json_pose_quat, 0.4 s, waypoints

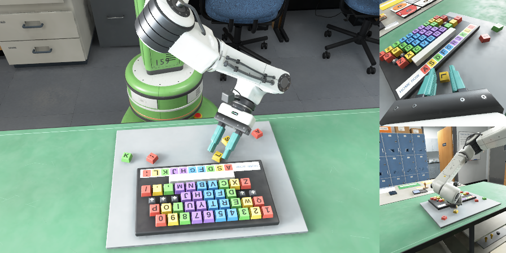R 757 -3 38, 52 -61 -60, -76 -65 0, 33. Base. Camera 1290 -223 722, -67 18 -72, 26 97 0
{"arm": {"position": [0.757, -0.003, 0.038], "rotation": [0.185, 0.813, -0.374, 0.406], "gripper": 0.033}, "base": [0.000, 0.000, 0.000]}

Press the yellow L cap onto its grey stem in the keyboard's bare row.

{"arm": {"position": [0.757, -0.002, 0.038], "rotation": [0.183, 0.815, -0.370, 0.407], "gripper": 0.015}, "base": [0.001, 0.000, 0.000]}
